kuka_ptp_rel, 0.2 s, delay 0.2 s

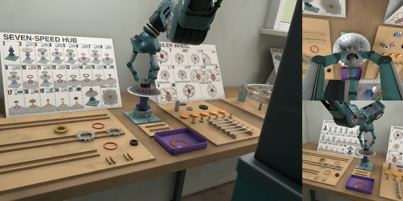R joints 25 38 66 36 -100 100, 563 -162 154, -2 -7 -100, -45 -89 8, 50, tips 0 -32 152, 29 17 153, -29 17 153. Torso joints 776. Base. Camera -198 317 367, 79 -53 -32, -52 -84 11

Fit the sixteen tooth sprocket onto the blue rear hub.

PTP_REL {A1 0.15, A2 -0.60, A3 0.59, A4 0.13, A5 0.32, A6 -0.38}
GRIP(34.9)
